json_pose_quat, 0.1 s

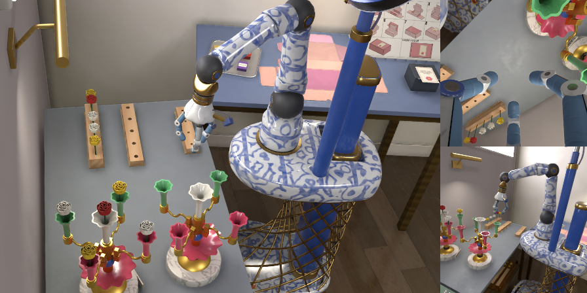R 372 222 333, 10 7 -99, 84 53 12, 50, tips 0 -33 147, 29 16 147, -29 17 147. Base. Camera 465 1489 1489, -10 -73 -68, -99 5 10
{"arm": {"position": [0.372, 0.222, 0.333], "rotation": [0.028, 0.483, 0.873, 0.055], "gripper": 0.050, "thumb": [0.000, -0.033, 0.147], "index": [0.029, 0.016, 0.147], "middle": [-0.029, 0.017, 0.147]}, "base": [0.000, 0.000, 0.000]}

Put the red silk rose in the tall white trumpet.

{"arm": {"position": [0.405, 0.180, 0.325], "rotation": [0.039, 0.516, 0.854, 0.052], "thumb": [0.000, -0.033, 0.146], "middle": [-0.028, 0.016, 0.146]}}
